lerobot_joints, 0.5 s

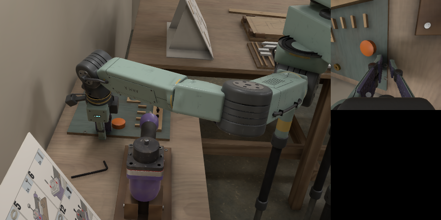R joints -41 104 94 99 60 73 -32, 710 -155 23, -12 -32 -94, 34 88 -34, 17. Torso joints 580. Camera 898 758 666, -32 -79 -52, -94 34 6
{"j1.pos": -41.2, "j2.pos": 103.8, "j3.pos": 93.7, "j4.pos": 98.9, "j5.pos": 60.1, "j6.pos": 73.1, "j7.pos": -31.9, "grip.pos": 14, "t1.pos": 579.8}

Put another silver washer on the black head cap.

{"j1.pos": -41.1, "j2.pos": 103.6, "j3.pos": 93.9, "j4.pos": 98.9, "j5.pos": 60.4, "j6.pos": 72.9, "j7.pos": -31.9, "grip.pos": 0, "t1.pos": 579.7}
